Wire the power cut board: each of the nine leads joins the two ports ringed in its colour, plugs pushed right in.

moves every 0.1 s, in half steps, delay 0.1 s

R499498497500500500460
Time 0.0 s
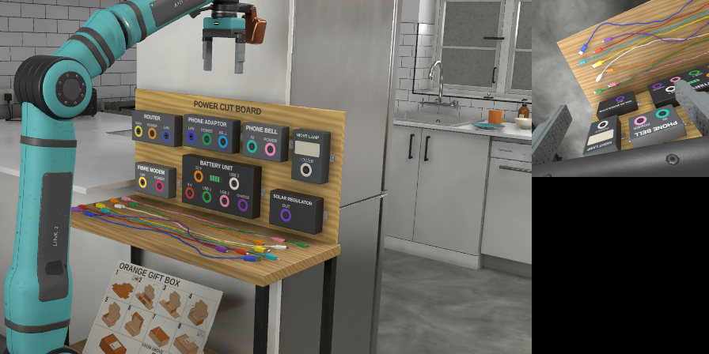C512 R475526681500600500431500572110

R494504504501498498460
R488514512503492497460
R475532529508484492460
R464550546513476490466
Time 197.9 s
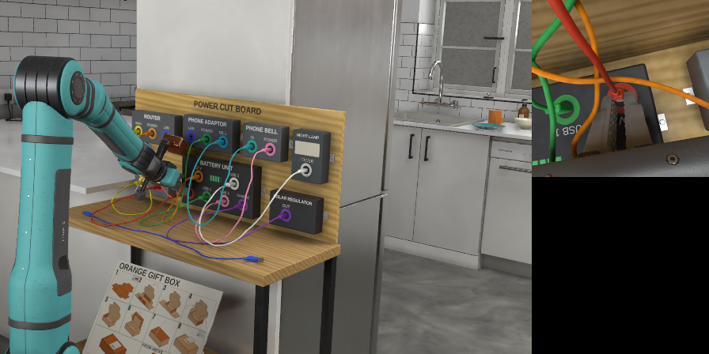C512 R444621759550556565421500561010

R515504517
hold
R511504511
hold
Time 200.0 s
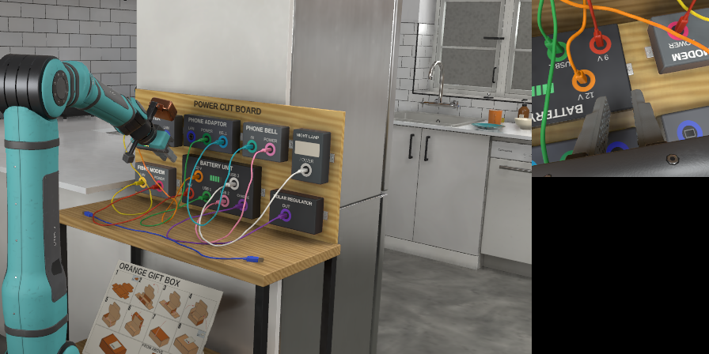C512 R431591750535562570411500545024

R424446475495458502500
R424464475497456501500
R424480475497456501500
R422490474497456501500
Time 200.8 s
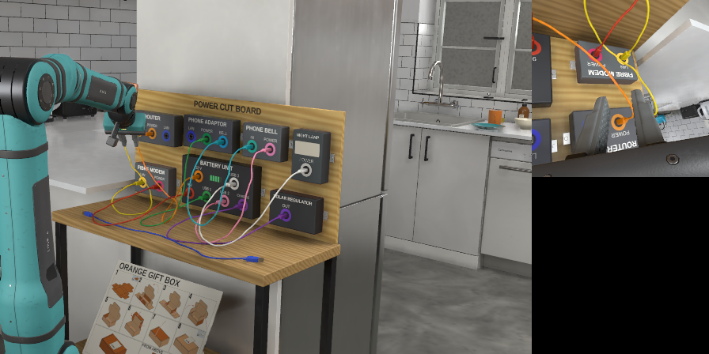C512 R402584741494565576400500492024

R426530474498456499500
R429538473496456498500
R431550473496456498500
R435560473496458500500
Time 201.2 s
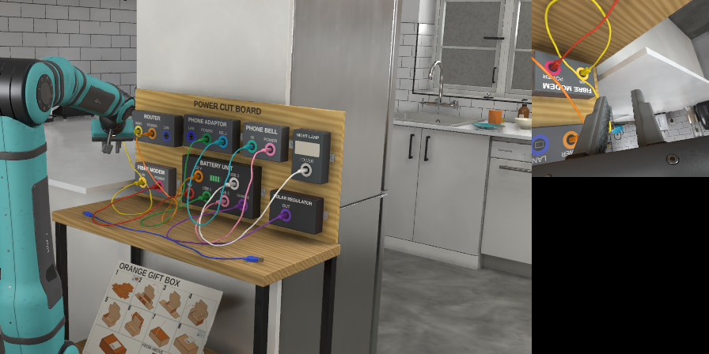C512 R389590737475566571406501465024

R441578475496458500500
R447592476494458498500
R460606477494460498500
R469614481493464497500
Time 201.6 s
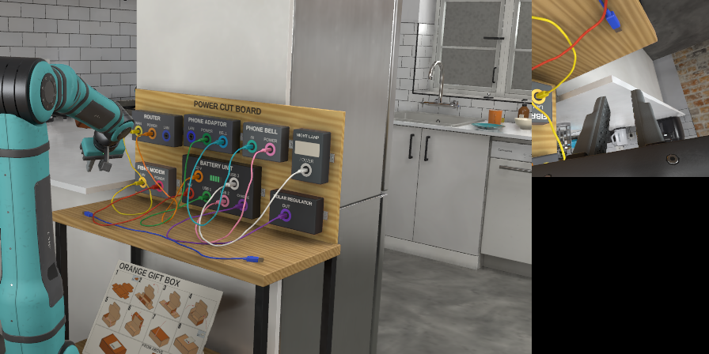C512 R379606733458568560418501442024

R488610493494472498500
R503596508496480498500
R516566518498488499500
R520538524
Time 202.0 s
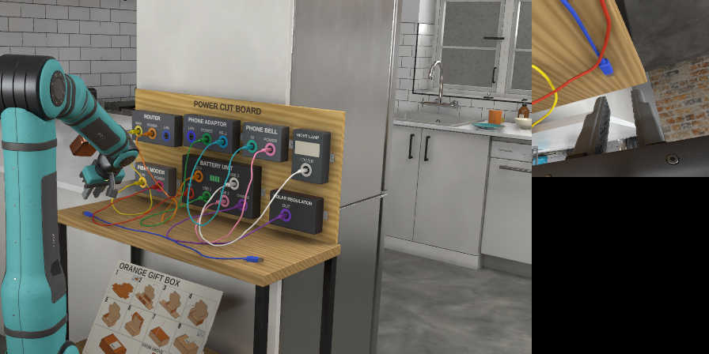C512 R379624734451570552428500431024

R515512515
R508502506
hold
hold
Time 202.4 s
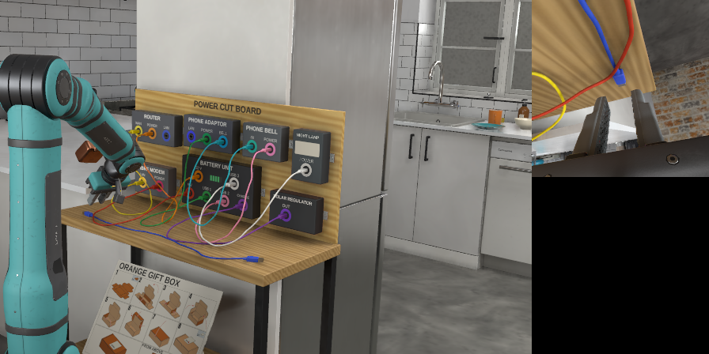C512 R381626736451570551428500430024

hold
R490504509
R478512521498500499500
R467530532
R465544533
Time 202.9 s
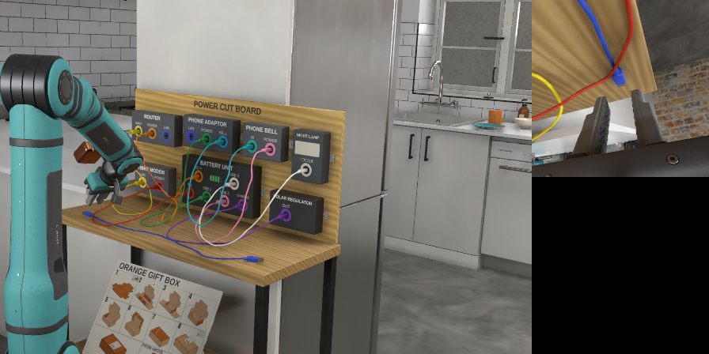C512 R378628739451571551428500431024

R473548523
R486542512
R497524501
R499510497
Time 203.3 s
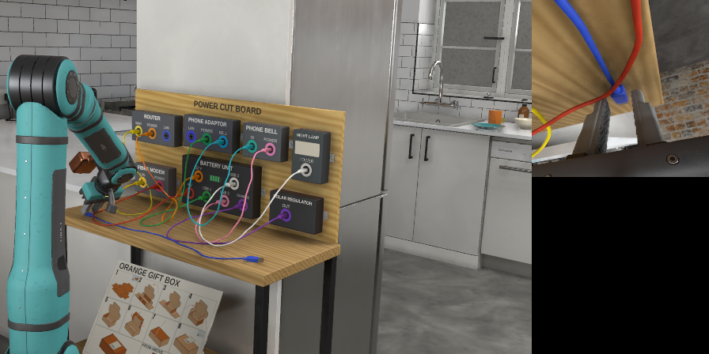C512 R374637743451571551428500430024

R499500497501500498500
hold
hold
R499498497500500500476
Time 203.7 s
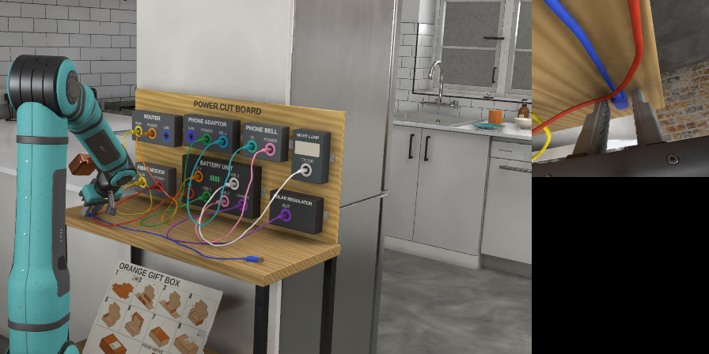C512 R374637743451571551428501431024

hold
hold
hold
hold
hold
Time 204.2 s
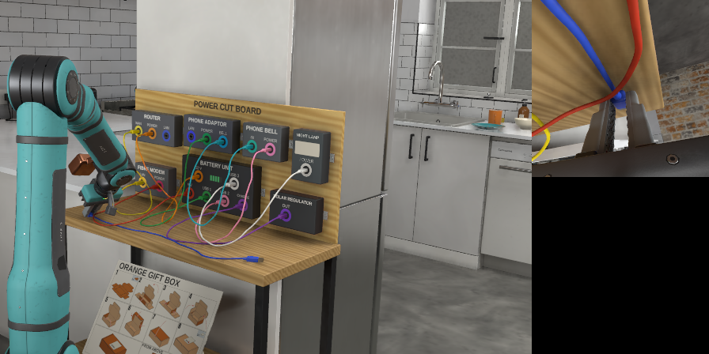C512 R374637743451571551428500431013

R500484494500502500500
R500466485500504500500
R496444464500508500500
R488428441500514500500
R480422422498520499500
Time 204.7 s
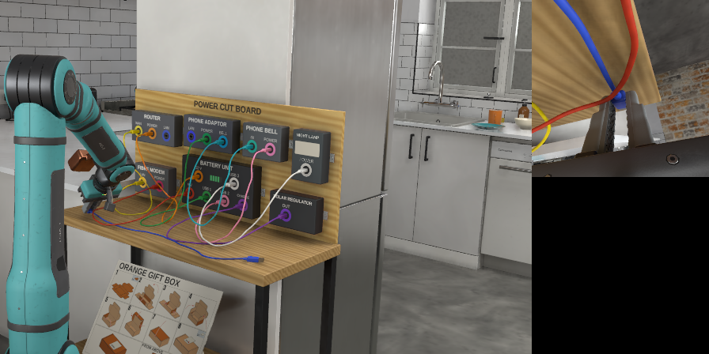C512 R373631739453571552426500433013

R476422412499524497500
R471430408497526497500
R468432404499526497500
R468434404498528499500
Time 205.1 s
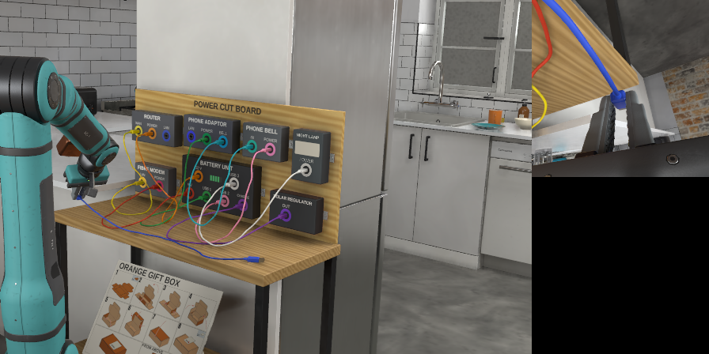C512 R369618723463573558416500445013

R472432406498530499500
R487430417496534498500
R502428432496538498500
R530430460498540499500
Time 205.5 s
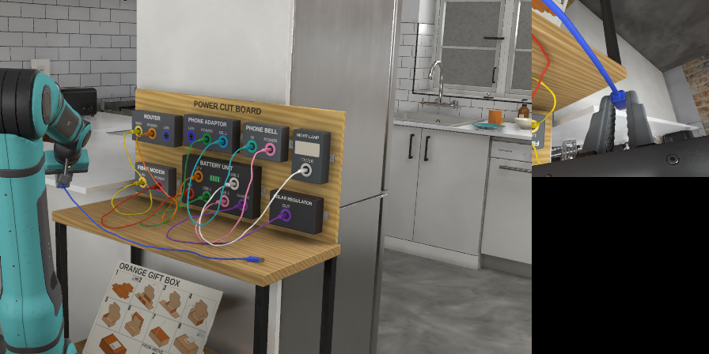C512 R365605707475574563407501463013

R552432489498542499500
R575440523500540500500
R590446544500540500500
R597454558500538500500
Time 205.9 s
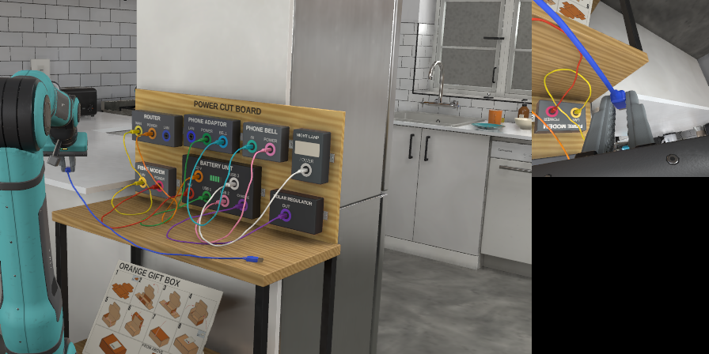C512 R375593706492574566401500487013

R599456563500536500500
R599460563501534498500
R600462566501534498500
R600466566501536498500
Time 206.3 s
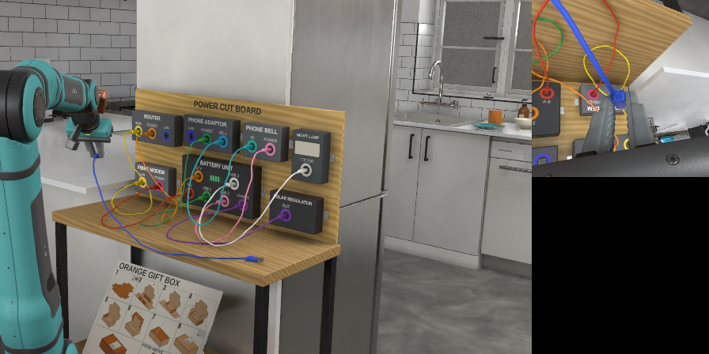C512 R393586717506574566400500510013

R600470568501536498500
R599474569503536497500
R600478572503536497500
R600484572503536497500
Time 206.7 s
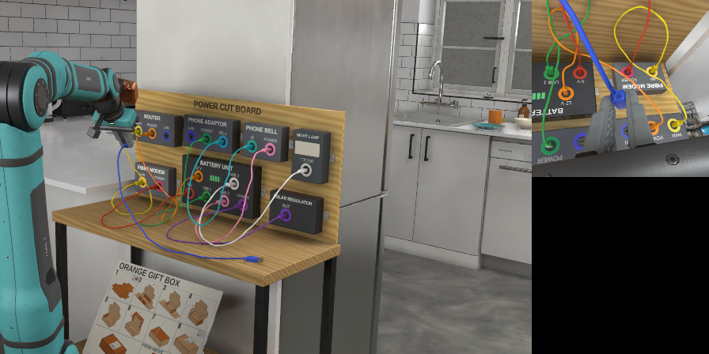C512 R411580730522574564405500532013

R600488572503536497500
R594492570506534496500
R587496567506532496500
R569500553503526497500
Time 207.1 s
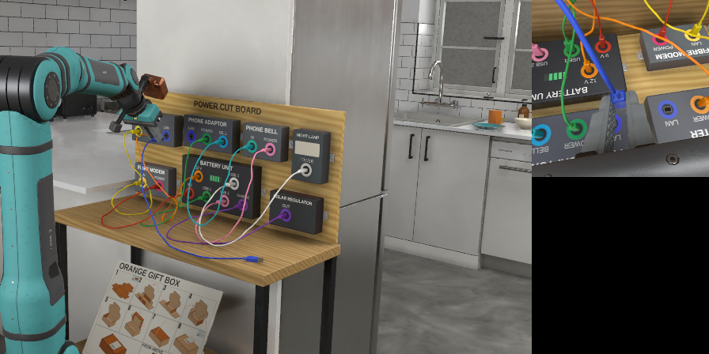C512 R429578743536572559415500552013

R547500537503518499500
R525500517501510498500
hold
R503498499
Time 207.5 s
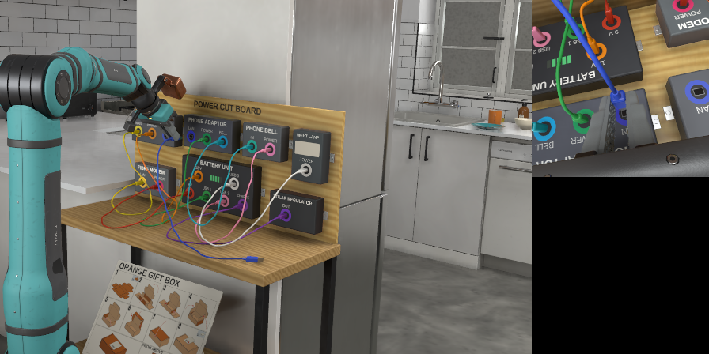C512 R438579749543571556421501561013

hold
hold
hold
R509498510502502501500
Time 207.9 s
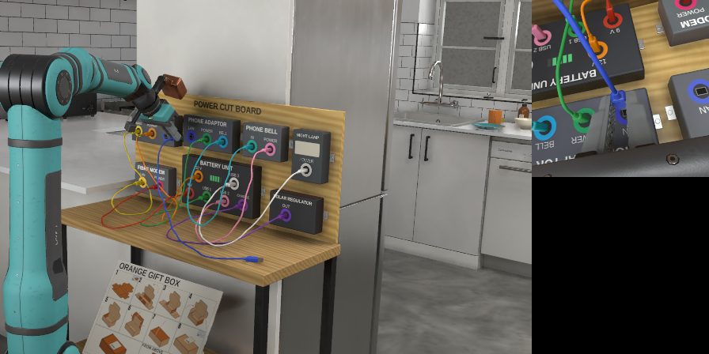C512 R438579750544571556421501561013

R520496524
R528498536
R530498536502500501500
R525496528
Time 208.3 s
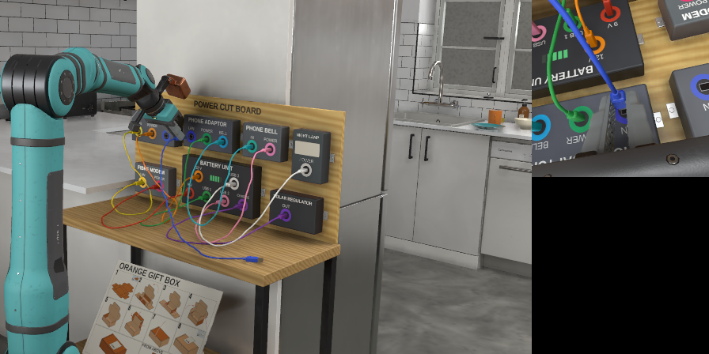C512 R441579754544571555421500562013

R519496521
R515496517
R515496517
R515500517
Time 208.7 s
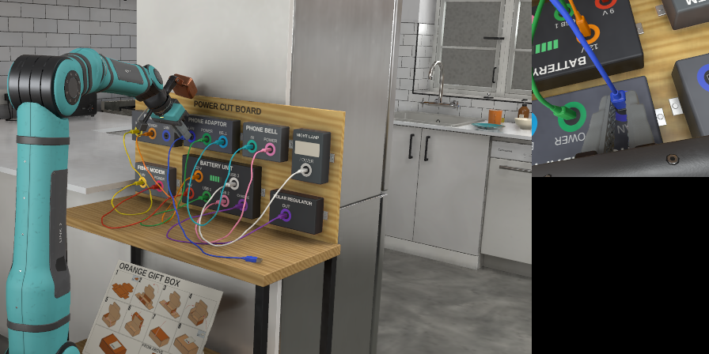C512 R445579759543571556421500562013

R516502520
R512502514
hold
hold
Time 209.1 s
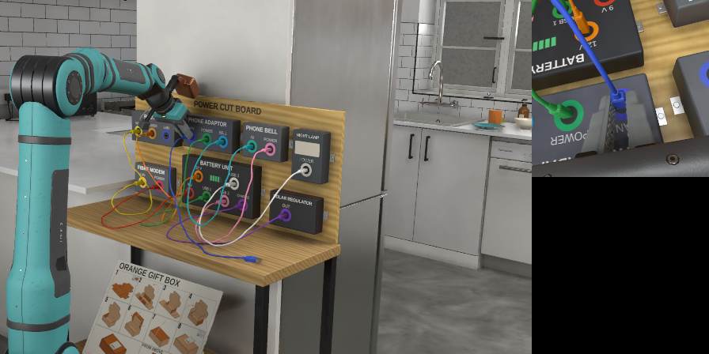C512 R445579759543572555421500562013

hold
hold
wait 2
R507500505
R501498498503500497514
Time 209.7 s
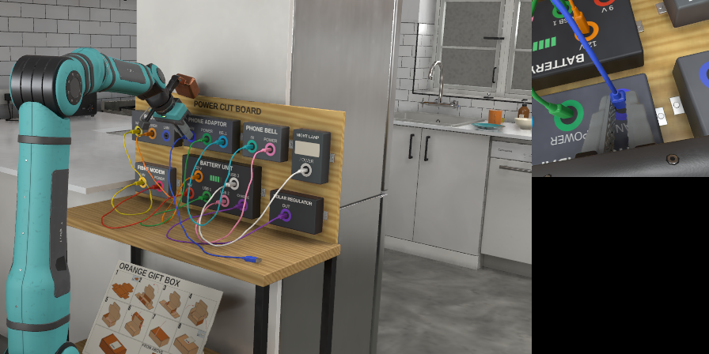C512 R445579759543572555421500562013

hold
R501496498
hold
R495490491
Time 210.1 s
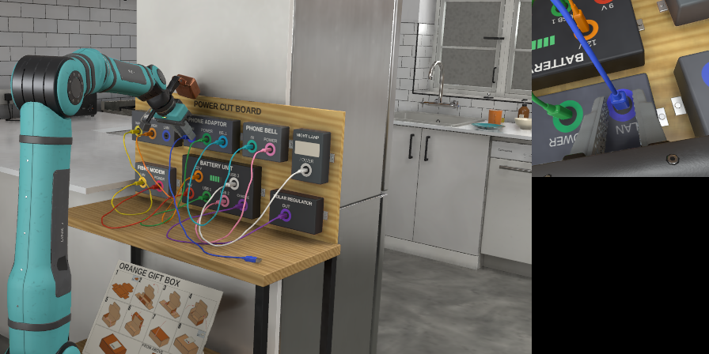C512 R446579760544571555421500562027

R489486485
R484476472
R476460444500504500500
R473450419500512500500
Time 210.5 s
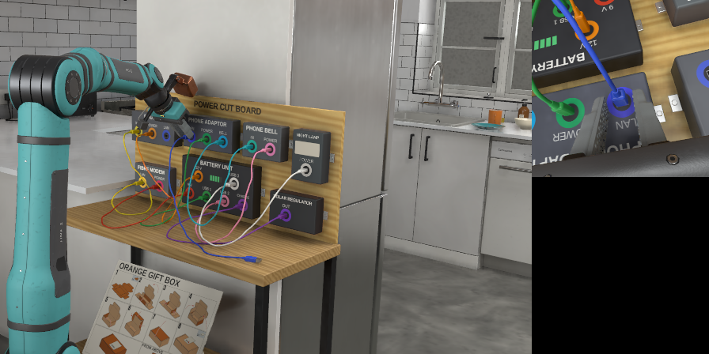C512 R444577757544571556421500562027

R484456394500524500500
R502472380499532502500
R518490373499538502500
R525500372499538502500
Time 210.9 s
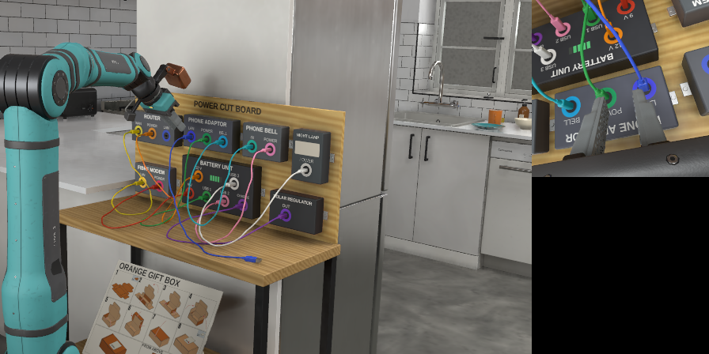C512 R442570738551571549432500573027

R532510372500538500500
R537520375500536500500
R541530376498534499500
R544538380497532501500
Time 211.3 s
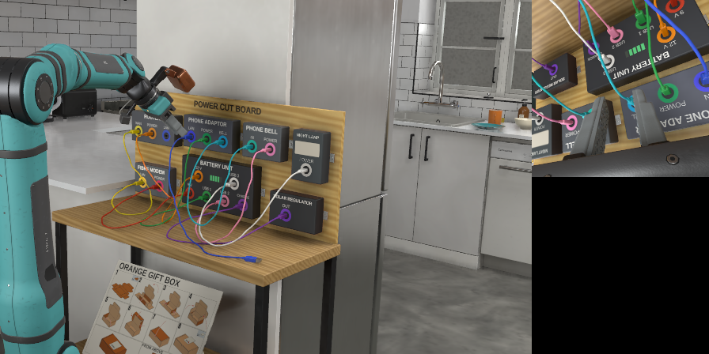C512 R447572715561571536450499587027

R546546385497532501500
R551552389499530502500
R551558393498528499500
R552562396498528499500
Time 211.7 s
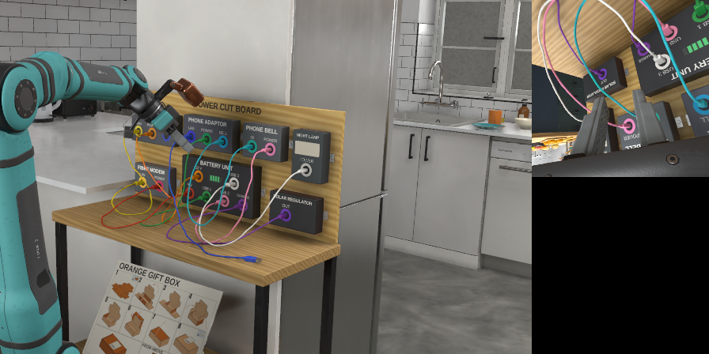C512 R456581694566571523468499595027

R552566400498528499500
R553570405500526500500
R551576409500526500500
R550582412498526499500
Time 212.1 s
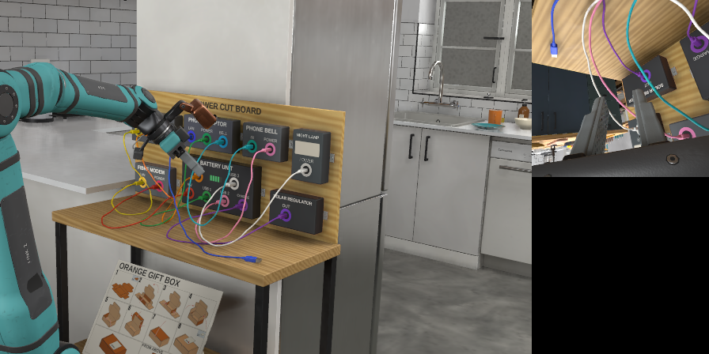C512 R465594676569571512484499599027

R549588419498528499500
R549592425498528499500
R545596434500526500500
R541594443500524500500
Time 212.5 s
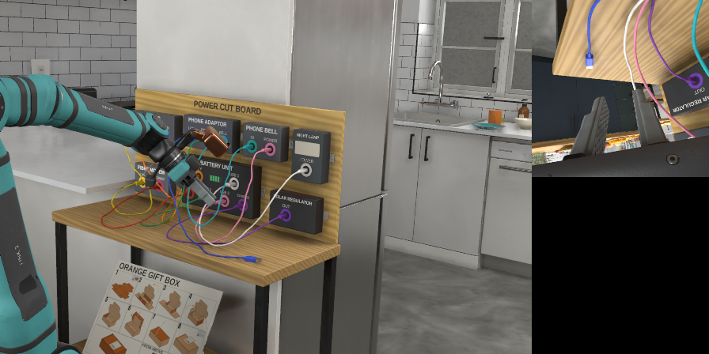C512 R475610662570571500501499600027

R530576458498520499500
R520554474498514499500
R510528487
hold
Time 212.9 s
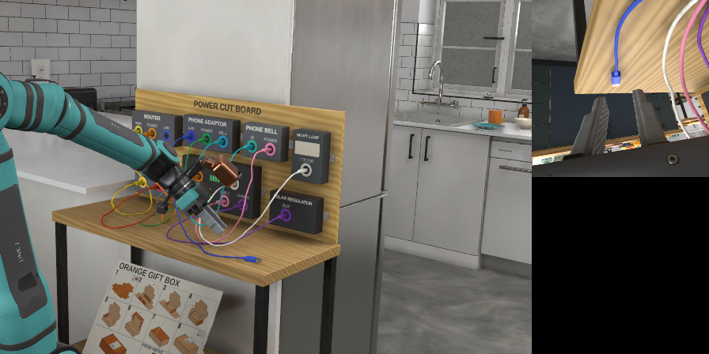C512 R480623655570571492512500599027

hold
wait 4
R498500499
hold
hold
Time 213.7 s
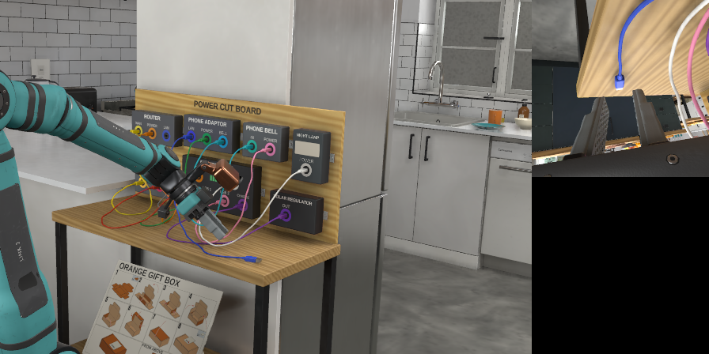C512 R480624655570571491513500599027

hold
R512502496500502500500
R531506493500506500500
R558514490500510500500
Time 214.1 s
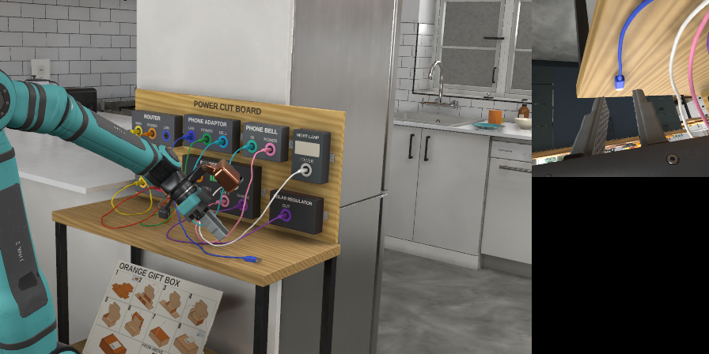C512 R482625654570571491514500599027

R576522484501512498500
R577536482499510497500
R564546486499508497500
R541548491
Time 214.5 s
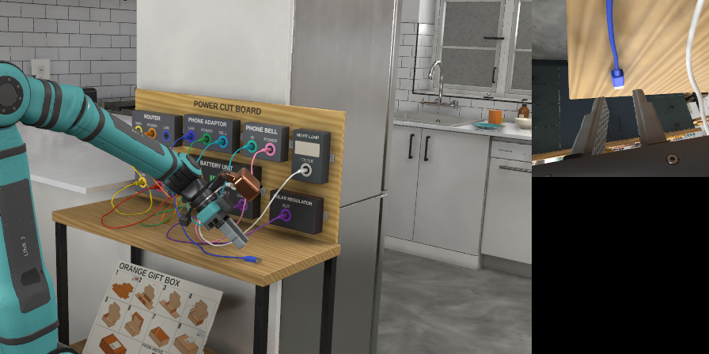C512 R496631652569571486520500598027

R518540494
R503524497500502500500
hold
hold
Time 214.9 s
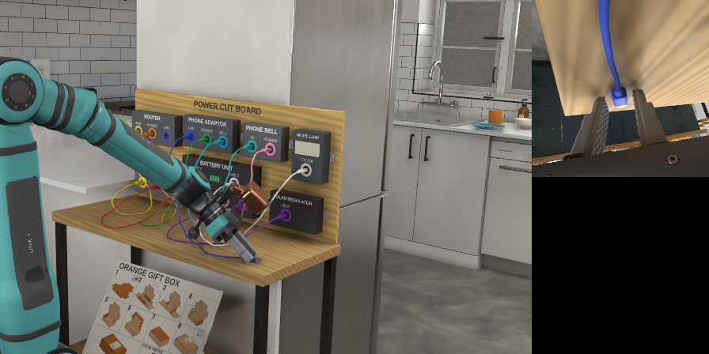C512 R498637651569571485522500598027

hold
R499498497500500500473
hold
hold
hold
